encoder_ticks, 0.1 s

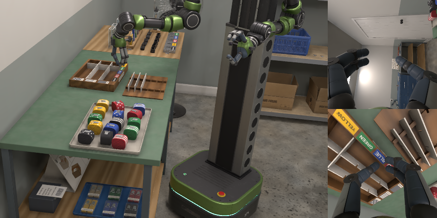R joints 25 1 95 -31 -83 -113, 434 -430 93, 0 11 -99, 3 99 11, 12, tips 0 -15 145, 12 14 146, -12 14 146. L joints 3 -41 136 2 -35 -9, 441 221 349, 99 -6 16, 17 11 -98, 55, tips 0 37 135, 12 -35 135, -12 -36 136. Torso joints 817. Base. Camera 1850 1063 845, -69 -57 -44, -66 75 7
2329,2063,3124,1696,1108,767,12,0,-15,145,12,14,146,-12,14,146,2078,1586,3592,2066,1645,1940,55,0,37,135,12,-35,135,-12,-36,136,817,0,0,2048

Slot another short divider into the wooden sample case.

2245,2000,3177,1762,1223,578,12,0,-15,145,12,14,146,-12,13,146,2079,1586,3592,2067,1645,1939,55,0,37,134,12,-36,136,-12,-36,136,817,0,0,2048
